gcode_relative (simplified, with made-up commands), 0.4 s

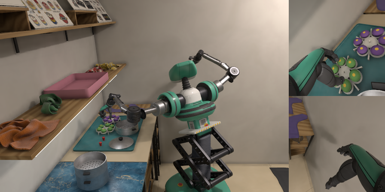R 419 -325 344, 1 0 -100, 100 0 1, 96, tips 15 -12 123, 21 106 124, 4 106 125, -13 107 122, -28 104 102. L 512 539 117, 0 0 -100, -86 -52 0, 51, tips 15 -14 124, 24 -80 126, 6 -80 126, -10 -40 66, -21 -39 60. Base. Camera -1241 1235 885, 81 -50 -31, -54 -84 -8

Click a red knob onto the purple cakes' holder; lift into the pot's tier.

T2 G91 G1 X0.0 Y0.0 Z0.0 A0.0 B0.0 C0.0 S51.4
M100 (base) -24.4 32.4 10.9
